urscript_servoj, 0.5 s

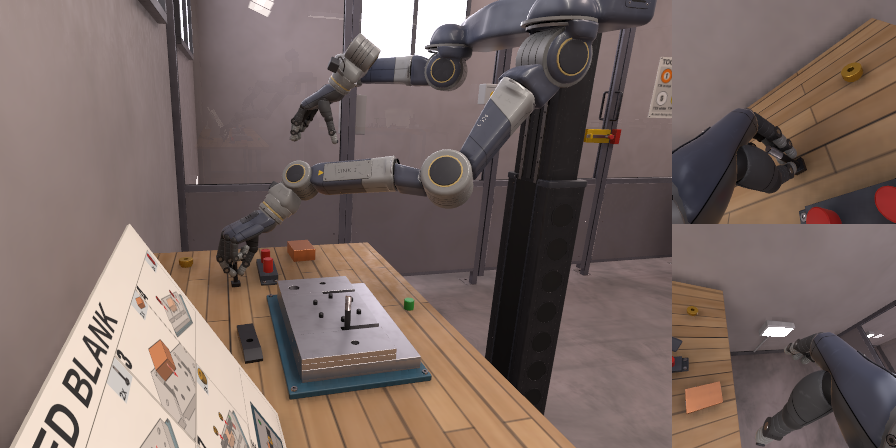R joints 38 91 -85 114 57 -107 109, 463 -168 1118, 3 3 -100, 78 -62 1, 96, tips 15 -12 123, 21 106 124, 4 106 125, -13 107 122, -28 104 102. L joints -1 45 -45 46 -6 -50 55, 674 57 857, 13 2 -99, -98 -13 -14, 2, tips 15 -37 124, 24 -54 126, 6 -54 125, -10 -40 65, -21 -39 59. Torso joints 679. Base. Camera 692 967 1212, -24 -93 -27, -97 24 3
servoj([0.6612, 1.5864, -1.4777, 1.9977, 0.9895, -1.8639, 1.9026]) # right
rq_move(0) # right
set_thumb([0.015, -0.012, 0.123]) # right
set_index([0.021, 0.106, 0.124]) # right
set_middle([0.004, 0.106, 0.125]) # right
set_ring([-0.013, 0.107, 0.122]) # right
set_little([-0.028, 0.104, 0.102]) # right
servoj([-0.0170, 0.7768, -0.7905, 0.7956, -0.0972, -0.8695, 0.9587]) # left
rq_move(249) # left
set_thumb([0.015, -0.037, 0.124]) # left
set_index([0.024, -0.054, 0.126]) # left
set_middle([0.006, -0.054, 0.125]) # left
set_ring([-0.010, -0.040, 0.065]) # left
set_little([-0.021, -0.039, 0.059]) # left
set_torso([0.679])
set_base([0.000, 0.000, 0.0000])

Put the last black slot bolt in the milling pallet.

servoj([0.6606, 1.5869, -1.4770, 1.9995, 0.9901, -1.8656, 1.9044]) # right
servoj([0.1012, 0.6968, -0.8004, 1.0371, -0.0731, -0.9751, 0.8334]) # left
rq_move(255) # left
set_thumb([0.016, -0.042, 0.123]) # left
set_index([0.023, -0.052, 0.125]) # left
set_middle([0.006, -0.053, 0.125]) # left
set_ring([-0.010, -0.041, 0.061]) # left
set_little([-0.021, -0.040, 0.055]) # left
set_base([0.000, 0.000, -0.0005])
